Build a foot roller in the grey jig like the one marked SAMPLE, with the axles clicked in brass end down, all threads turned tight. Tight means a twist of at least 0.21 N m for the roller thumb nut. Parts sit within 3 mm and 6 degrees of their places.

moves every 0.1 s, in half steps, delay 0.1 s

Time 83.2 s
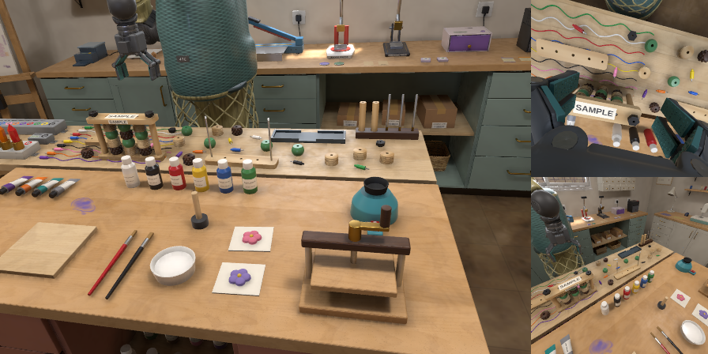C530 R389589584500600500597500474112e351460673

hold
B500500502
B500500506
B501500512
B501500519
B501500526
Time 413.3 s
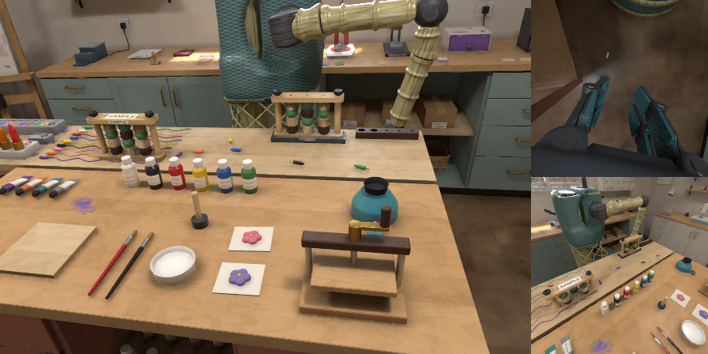C530 R622736641499600504559497581040e641560627

R495510493496498498500
hold
hold
hold
hold
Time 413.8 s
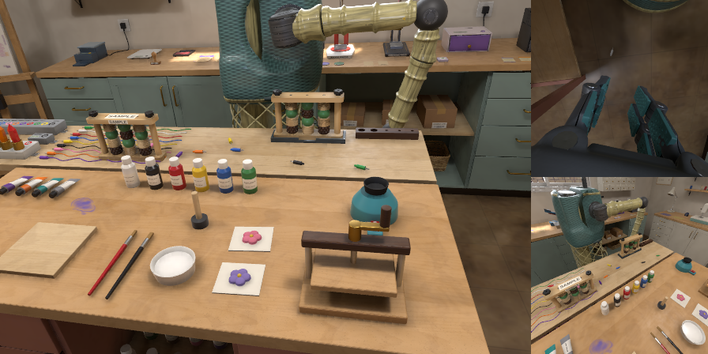C530 R621739639500600500557500582040e642563629

R500502500
R502508500
R504518498
R504526498
R506534497
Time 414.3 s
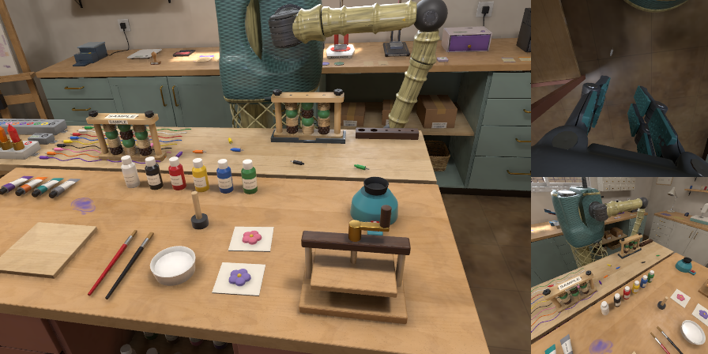C530 R622741639500600500557500582040e642565629

R506542497
R506550497
R504558496
R504564496
R502568496e497568506
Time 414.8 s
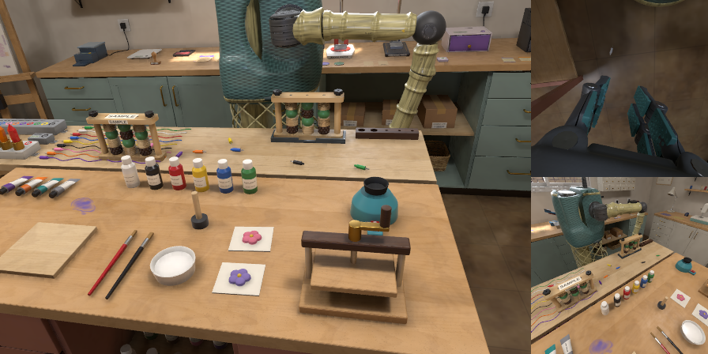C530 R623753638500600500557500582040e642577629

R500574496e495574508
R498580496e491578505
R496584496e488582503
R492584495e485584507
R488586497e481586506
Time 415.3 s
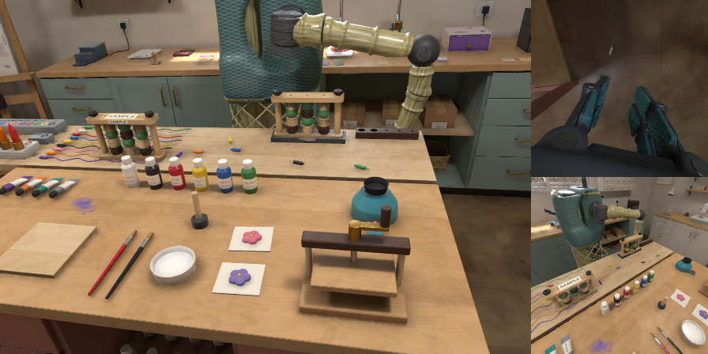C530 R623774637500600500557500582040e640598630

R486586499e478586504
R482588498e474586503
R478586498e471584507
R476582500e467582507
R474580500e465578509
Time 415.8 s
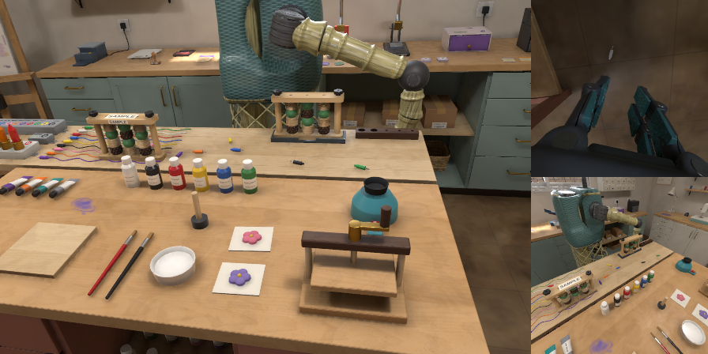C530 R619798636500600500557500582040e634621632

R472576499e465576509
R470572501e463572509
R470566501e463566509
R470560501e465560509
R470554501e467554509
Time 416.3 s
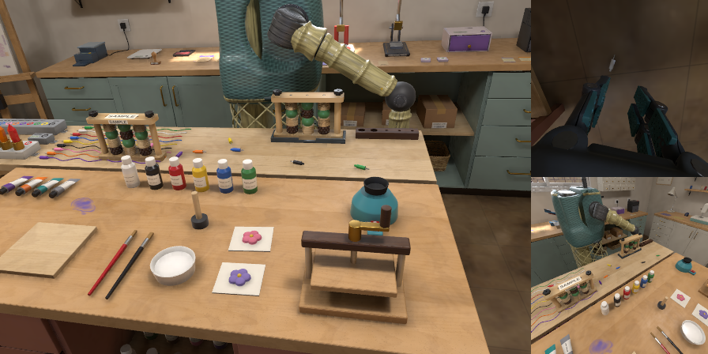C530 R612817636500600500557500582040e624641634

R472548501
R476542502
R478536502
R480528502
R484520502
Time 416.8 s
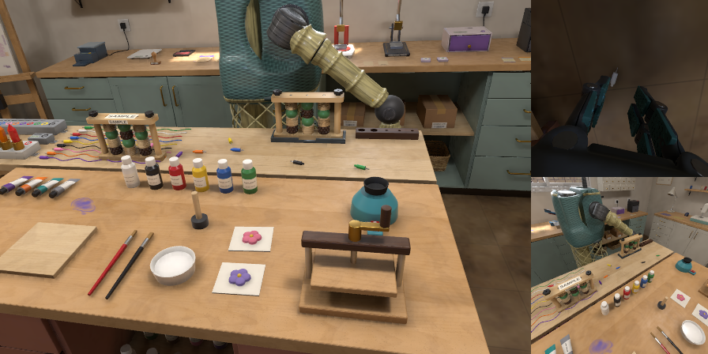C530 R604832636500600500557500582040e615654635

R490514501
R494508499
R496504500
hold
hold
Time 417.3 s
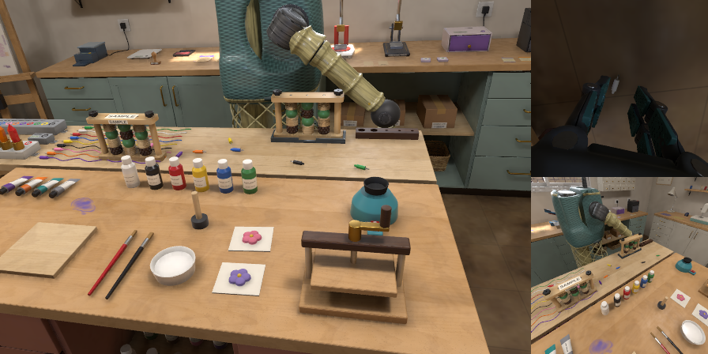C530 R601835636500600500557500582040e612658635

hold
R500510500500500500496
R498522498
R494540495
R494556495500502502500
R494562497
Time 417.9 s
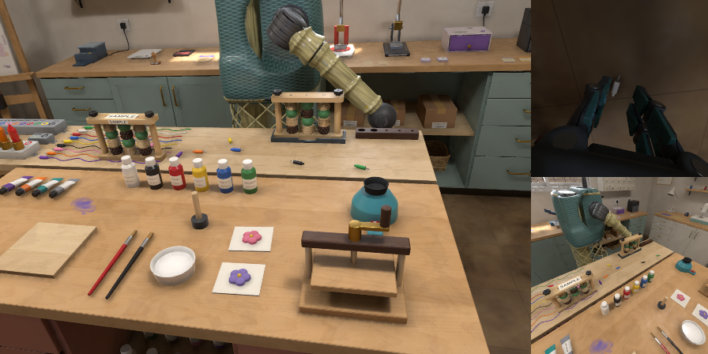C530 R601839636500600500557500582036e608662636

R498556498
R498542498
R500526498
R500512500
hold
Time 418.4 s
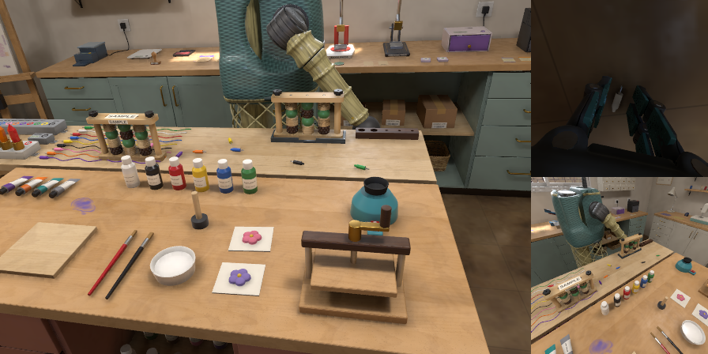C530 R600853635499600500558500582036e594676638

hold
R500500500
R502504500498500498500
R502508498
R500510500
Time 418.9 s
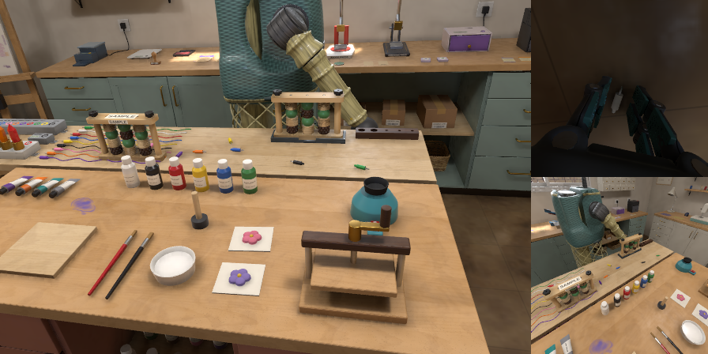C530 R600854635500600500558500582036e593676639

R500510500
R502508500
R500508500
R498506500
R498506500
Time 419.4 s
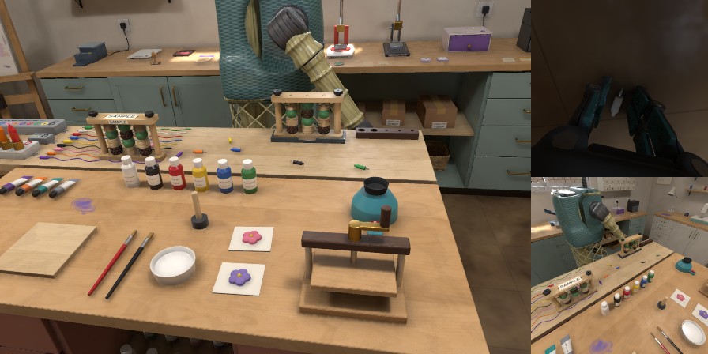C530 R601857635500600499558500582036e589679640

R502504500
R502506500
hold
R498504500
R498500500
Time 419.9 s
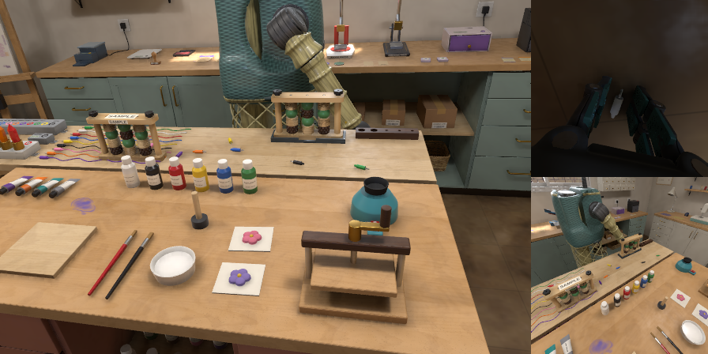C530 R601858635500600499558500582036e587681640

hold
hold
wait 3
R500498500
R500496500500500500464
hold
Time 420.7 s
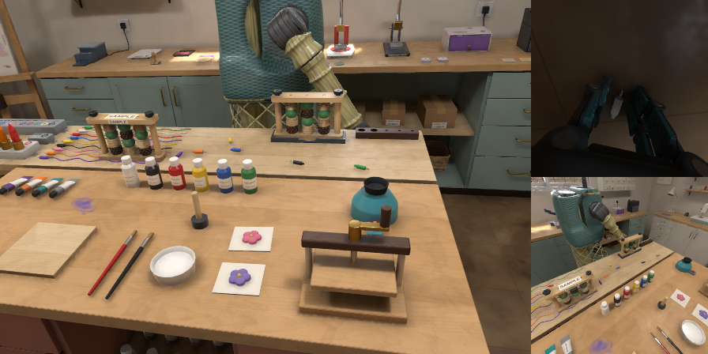C530 R601858635500600499558500582036e587681640

hold
R500500500
hold
hold
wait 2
R500492500
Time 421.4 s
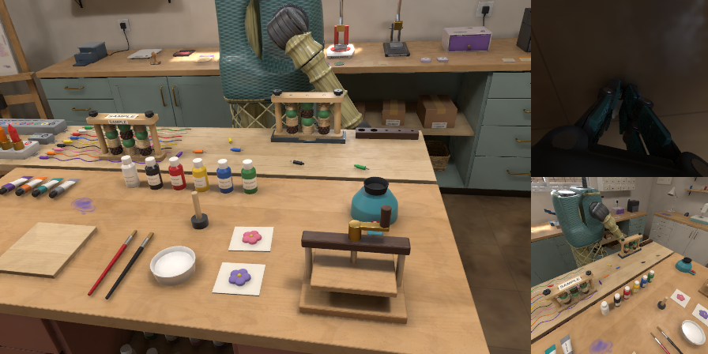C530 R600858635500600499558500582011e588680640

R500482500
R502470500
R500464500
R500466500
R498476500
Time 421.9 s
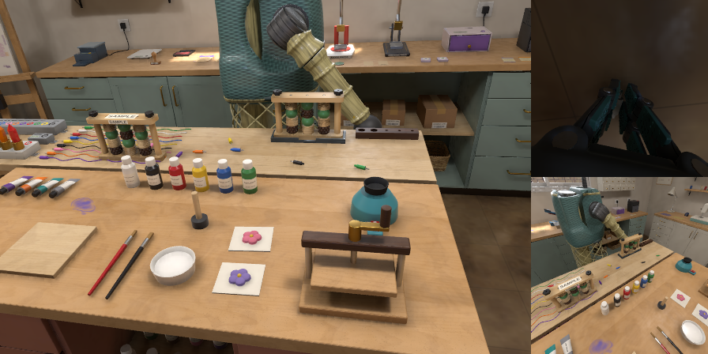C530 R601851635501600499558500582011e596674638

hold
R500498500
hold
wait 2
R500498500
R504494500
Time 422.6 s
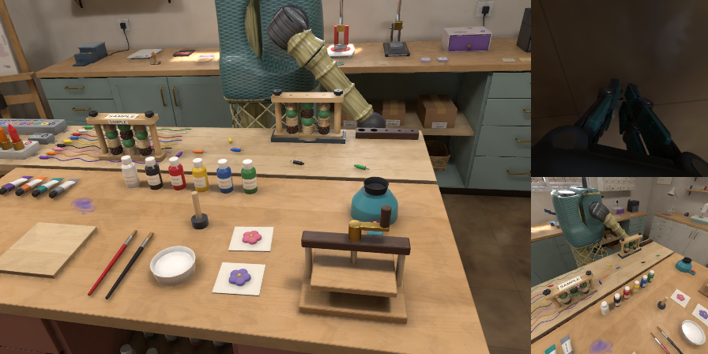C530 R600849635500600499558500582011e600671637

R508490501500498500500
R512486501500496500500
R514482499
R518478500502496500500
R520474502502494500500
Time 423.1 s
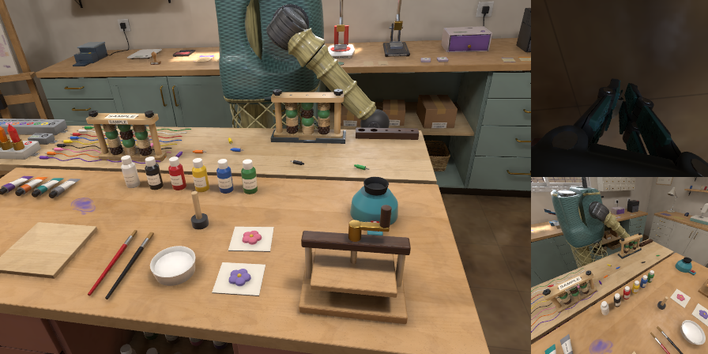C530 R603846635500600500556500583011e603668637

R524468500500494500500
R526462500500494500500
R530456501500492500500
R528454501502492500500
R528448501502492500500
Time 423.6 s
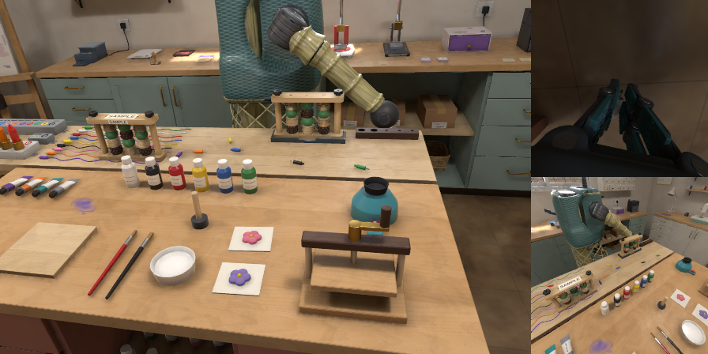C530 R610836635501600500550499586011e612659636

R530442501500492500500e540444486
R530438501500490502500e541440488
R528434499502490502500e543436490
R528430499502488500500e543432492
R528424501500488500500e541426492
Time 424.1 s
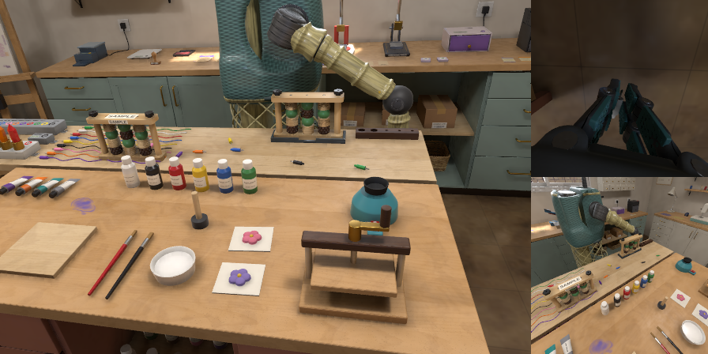C530 R617821635501600501544499590011e623643633

R524422502500490500500e539424492
R522418502500490500500e537420491
R518416500500488502500e535418491
R516412500500488502500e533414493
R512412501500488500500
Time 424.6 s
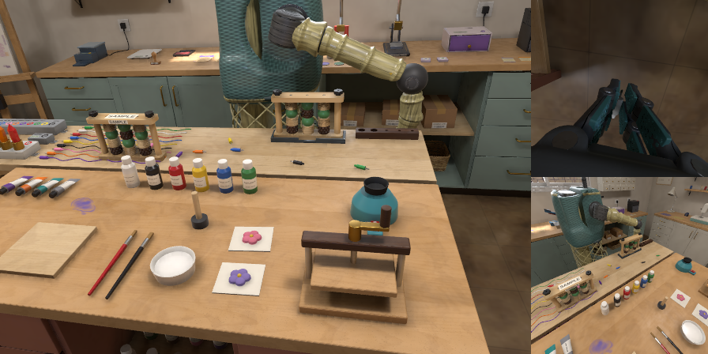C530 R624797635501600501533498594011e634621631

R510410501500488500500
R506410503500488502500
R502410502500490502500e519412494
R498412502500490502500
R494412501500490500500
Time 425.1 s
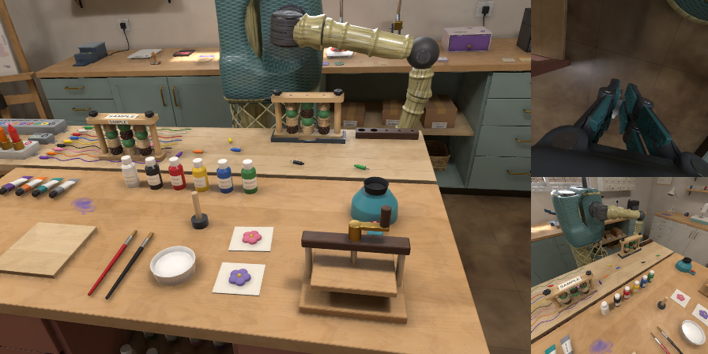C530 R626772636501600501523499597011e641597630

R492414501500490500500e508420499
R490418503500490502500e505418494
R488422503500490502500e502424496
R488426503500490500500
R486430503498492500500e500432504
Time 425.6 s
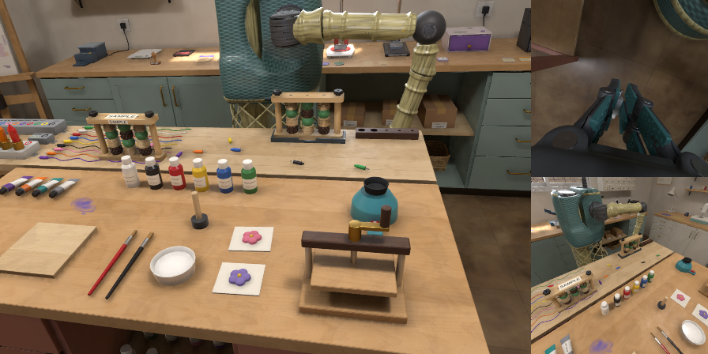C530 R623750637500600501513499599011e642575629

R484434502498494502500e498438504
R484440502500492502500
R486446503500492500500
R486452503500494500500
R486458503
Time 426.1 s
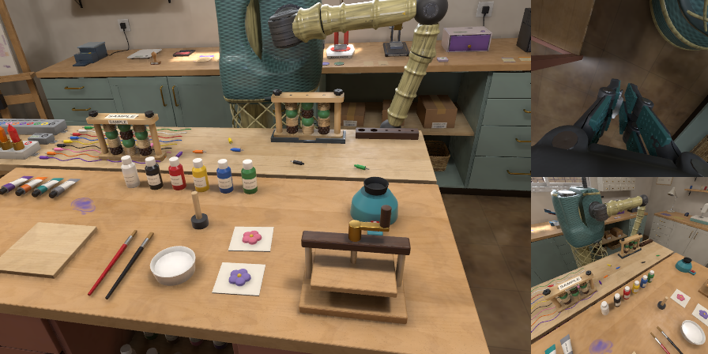C530 R619733637501600500506500600011e642558629

R488464503500496502500e494466499
R490470503e494474499
R492478503500498500500e496480500
R494484501500498500500e498486502
Re500490502
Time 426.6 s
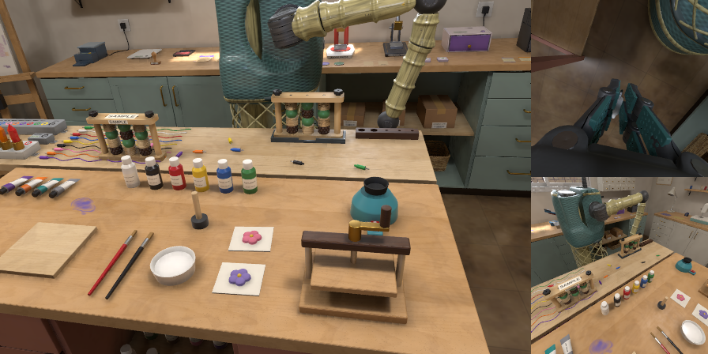C530 R616725638500600500503500600011e640549629

hold
R500500500
R500498500
hold
hold
hold
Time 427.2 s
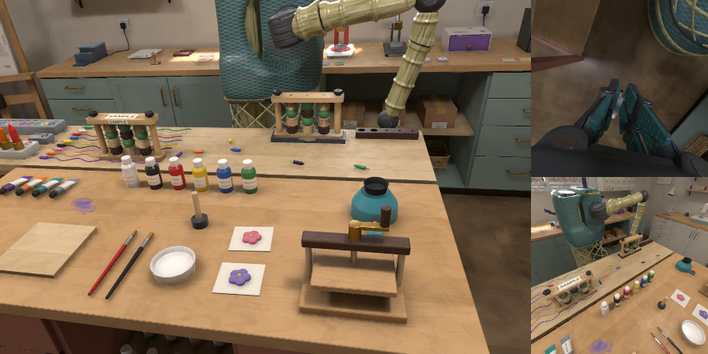C530 R616724638500600500503500600011e640548630

R502496504
R503492508
R503488510
R503484512
R504480516
R506476519500498500500
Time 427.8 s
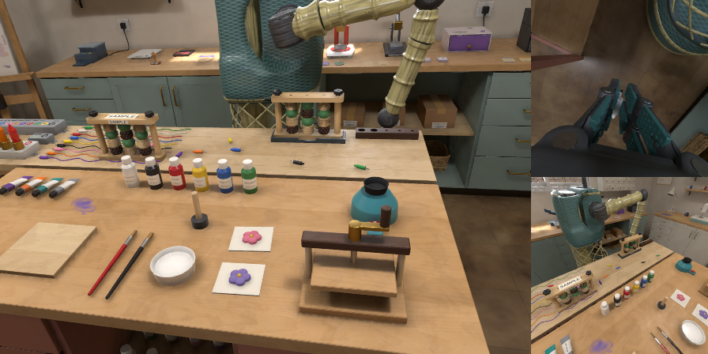C530 R616721640500600500503500600011e640546632

R508472523
R510468525500498500500e500468542
R508464525
R507460527500496500500
R507458527e494456546
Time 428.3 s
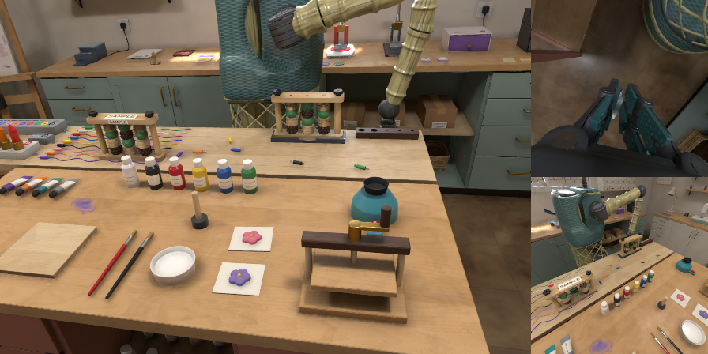C530 R618714646500600500502500600011e640537641

R509456527500496500500
R509452527500494502500
R509448527500494500500e484446545
R510446525500494500500e481444546
R508444525500492500500e476442538
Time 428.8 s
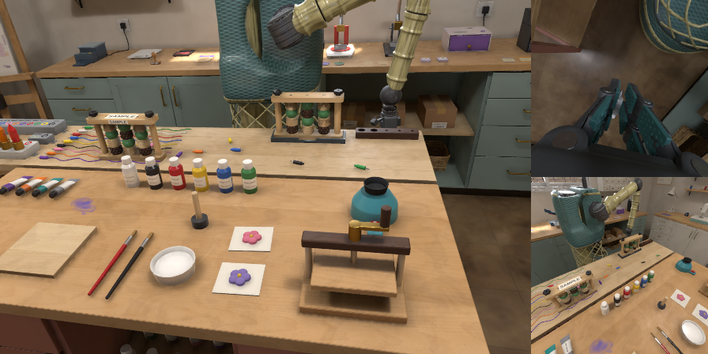C530 R621701653500600500497500600011e637524653

R508442523500490500500e473440534
R506442521500490500500e469440531
R504440518500490502500e465438527
R504438518500490502500e462436520
R505434515500488500500e459434512
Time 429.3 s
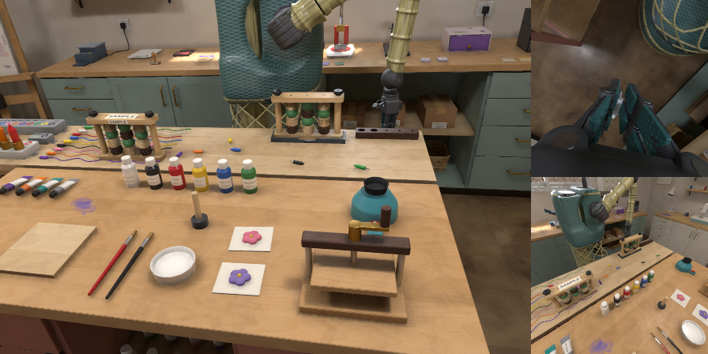C530 R623685659500600500488500599011e629507663

R503432512502486500500e453432504
R501430510502486500500e448432495
R501430508500484500500
R501426506500484500500
R498424502500482502500
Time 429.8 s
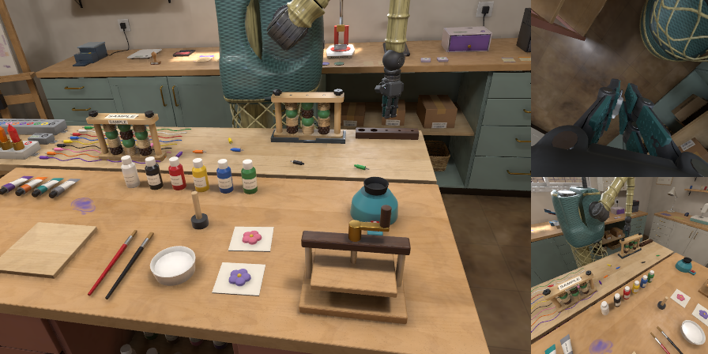C530 R623669662500600500477500597011e616489664

R498424498500482502500e430436437
R498428496500484500500e431446423
R497438492500486500500e436458415
R497448492500488500500e442470414
R499454492500488502500e448480413
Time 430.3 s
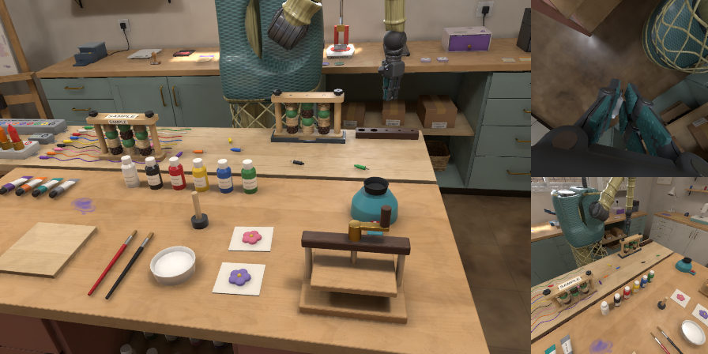C530 R623647662500600500461500592011e597473647

R499458492500490500500e452488413
R499462490500492500500e454494413
R497464492502492500500e456500417
R497466492500492500500e456506417
R499466490500492500500e457510420
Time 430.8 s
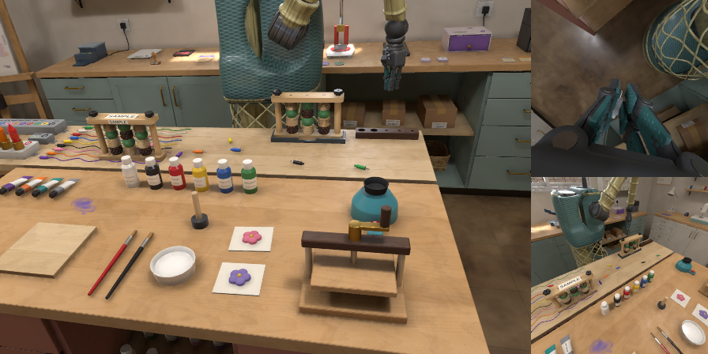C530 R622636659500600500453500588011e584469624

R499468490500492502500e459514420
R497468490500494502500e459518422
R497470488500494500500e459520426
R499468488500494500500e460522430
R499468488500494500500e462524432
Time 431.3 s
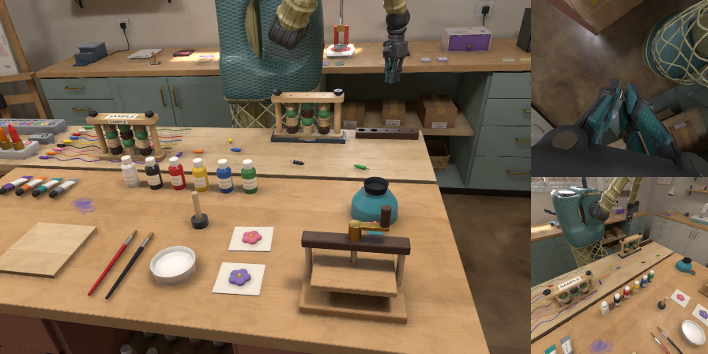C530 R622627656500600500447500585011e572473603

R499468488500494500500e462526434
R497470488500494500500e462528438
R497470486500494500500e463530442
R499468486500494500500e463530444
R499468486500494500500e465530448
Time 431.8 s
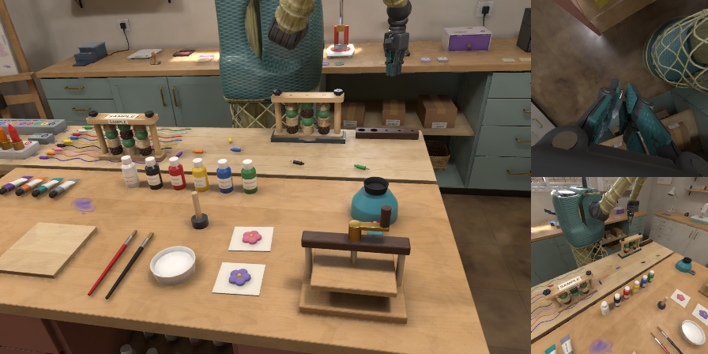C530 R621618652500600500442500581011e562480585

R497470486e466532453
R500470484498496500500e468532457
R500470484e470530459
R499470486500496502500e471528463
R499470486e473526465
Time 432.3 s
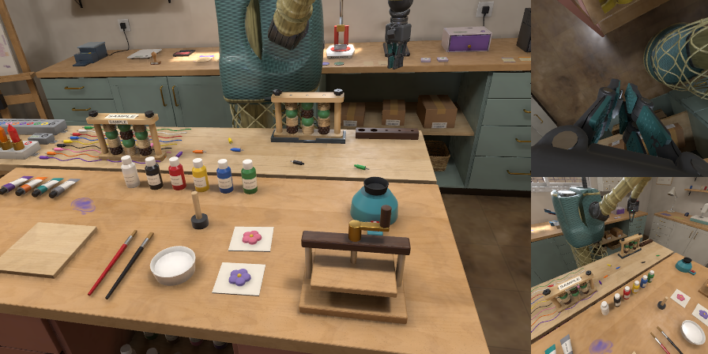C530 R621610648500600500439500579011e552489572

R497472486500498500500e473526467
R497472486500498500500e473524471
R497472486500496500500e476524476
R499474486e480520480
R499478486e482518482
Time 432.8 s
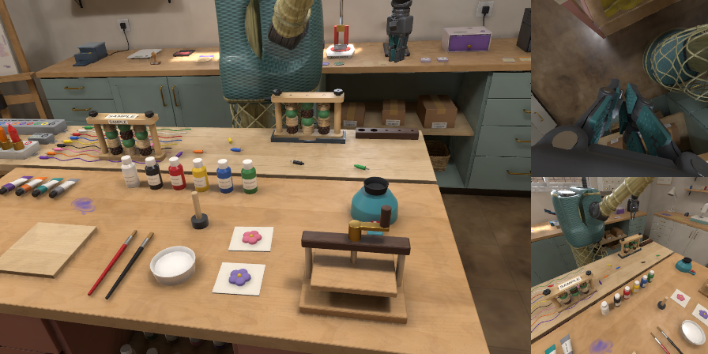C530 R621602644500600501436500577011e545496564

R499480488e483518484
R499480490e487514489
R499484492e489512489
R499488494500498500500e491510491
R500490496e494506495
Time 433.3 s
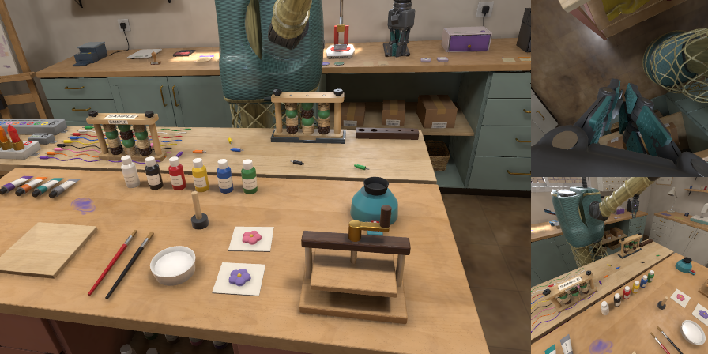C530 R620597640500600500436500577011e540500559

R500492498e496504498
Re498502498
hold
R500500500
hold
hold
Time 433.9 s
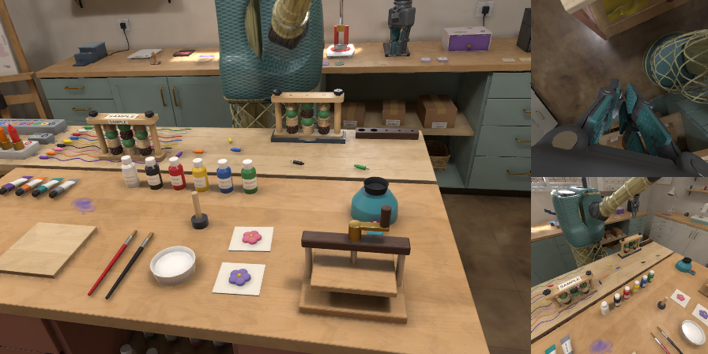C530 R620595639500600500435500576011e539501558

B500500498
B500500493
B500500485
B500500476
B500500467
